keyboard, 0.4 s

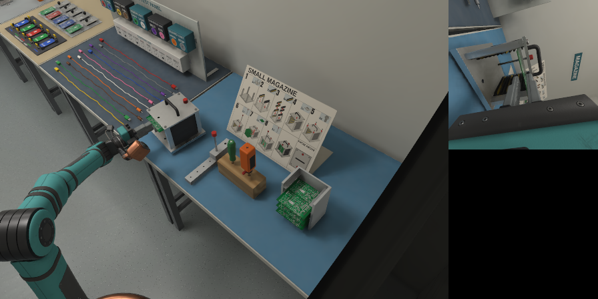R -391 1014 1010, 80 0 61, 0 -100 0, 14. Base. Camera 1142, -6 76 65, 100 8 0

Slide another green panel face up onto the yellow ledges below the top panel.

> d15 f9 w11
